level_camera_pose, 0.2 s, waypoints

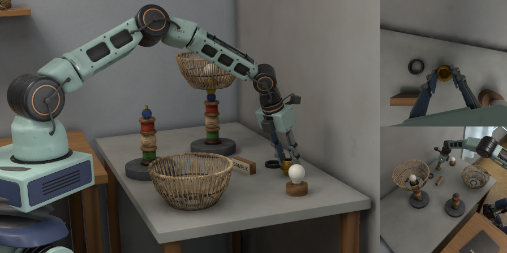R 269 560 1811, 27 93 25, 70 -1 -71, 38. Base. Camera 1350, -1 24 97, 100 4 0
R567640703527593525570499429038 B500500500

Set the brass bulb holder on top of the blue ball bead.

R567640703527593525570499429028
